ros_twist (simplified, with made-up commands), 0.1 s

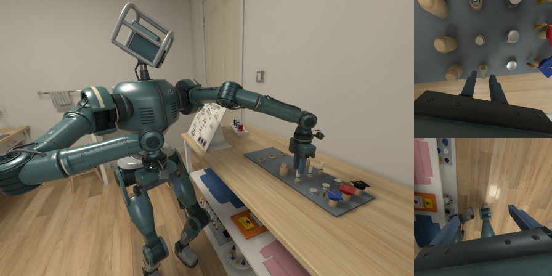R 379 -173 108, 0 0 -100, 0 -100 0, 110. L 578 356 79, 0 0 -100, 78 -63 0, 28. Base. Camera 833 -378 484, -70 63 -34, 68 73 -5

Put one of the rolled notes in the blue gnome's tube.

right_twist: {linear: {x: 0.000, y: 0.000, z: 0.000}, angular: {x: 0.00, y: 0.00, z: 0.00}}
right_gripper: {position: 0.110}
left_twist: {linear: {x: 0.002, y: 0.000, z: -0.006}, angular: {x: 0.00, y: 0.00, z: 0.00}}
left_gripper: {position: 0.028}
cmd_vel: {linear: {x: 0.000, y: 0.000}, angular: {z: 0.00}}
